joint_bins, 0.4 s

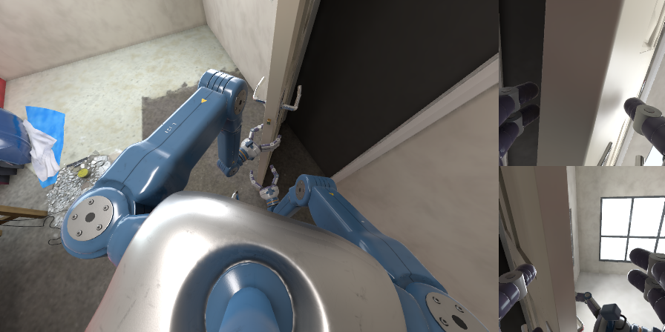R joints 53 -18 67 -22 103 -107, 447 59 702, 81 58 7, -58 82 -2, 90, tips 0 -54 146, 12 53 147, -12 53 147. L joints 92 -8 106 157 -105 91, 561 68 873, 86 -51 2, 50 86 -11, 82, tips 0 50 145, 12 -49 146, -12 -48 147. Torso joints 747. Camera 135 19 1485, 37 13 -92, 31 -95 -1

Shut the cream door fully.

128 128 128 128 128 128 181 128 128 128 128 128 128 128 128 128 128 121 126 134 129 130 165 128 128 128 128 128 128 128 128 128 128
